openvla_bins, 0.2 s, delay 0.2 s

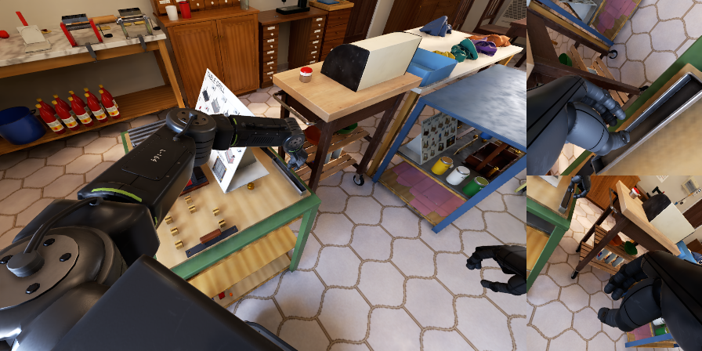R 414 187 403, -1 57 82, -10 -81 57, 18, tips 13 24 104, 20 55 106, 6 55 106, -8 34 55, -18 33 49. L 108 -30 789, -31 60 74, -81 24 -53, 13, tips 13 -27 104, 20 -52 106, 5 -52 105, -8 -34 56, -18 -33 50. Base. Head 29 49. Camera 641, 0 -66 -75

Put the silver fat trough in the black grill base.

128 128 128 128 128 128 56 128 128 128 128 128 128 128 128 128 128 128 128 128 128 128 128 129 130 129 129 127 41 128 128 128 128 128 128 128 128 128 128 128 128 128 128 128 128 128 128 128 128
